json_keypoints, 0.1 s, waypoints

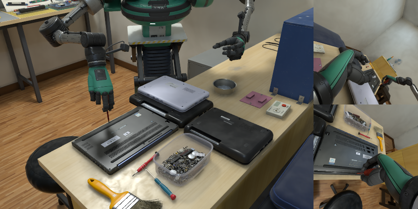R 531 -233 88, -14 -10 -98, 96 24 -16, 9, tips 15 33 124, 25 58 125, 6 56 125, -10 43 56, -22 42 51. L 362 211 207, 37 -93 -2, -93 -36 -3, 42, tips 15 -18 124, 23 -75 126, 6 -75 125, -10 -40 66, -21 -39 60. Base. Camera 1373 -137 584, -85 8 -51, 11 99 -2
{"right": {"points": [548.1, -220.7, 206.6, 516.9, -236.2, 90.8, 544.9, -229.1, 86.0], "thumb": [15.5, 32.9, 124.3], "index": [24.6, 58.2, 125.3], "middle": [5.8, 56.0, 125.0], "ring": [-9.8, 43.5, 55.8], "little": [-21.6, 42.3, 50.5]}, "left": {"points": [318.6, 323.1, 209.4, 333.7, 200.2, 206.0, 391.2, 222.7, 208.0], "thumb": [14.5, -18.1, 124.5], "index": [23.2, -74.8, 125.6], "middle": [5.9, -74.9, 125.4], "ring": [-10.2, -40.4, 66.1], "little": [-21.4, -38.8, 59.6]}, "base": [0.0, 0.0, 0.000]}

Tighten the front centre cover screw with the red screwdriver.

{"right": {"points": [549.9, -225.7, 202.8, 519.8, -231.8, 86.3, 540.1, -232.2, 82.9], "thumb": [18.1, 49.0, 119.3], "index": [21.2, 48.5, 121.5], "middle": [5.9, 53.1, 123.8], "ring": [-9.9, 43.6, 55.7], "little": [-21.2, 42.4, 50.5]}, "left": {"points": [319.2, 322.3, 208.9, 334.2, 199.3, 205.4, 391.9, 221.9, 207.4], "thumb": [14.6, -18.2, 124.5], "index": [23.2, -74.9, 125.5], "middle": [5.9, -75.0, 125.4], "ring": [-10.2, -40.5, 65.6], "little": [-21.1, -38.8, 59.6]}, "base": [0.0, 0.2, 0.001]}
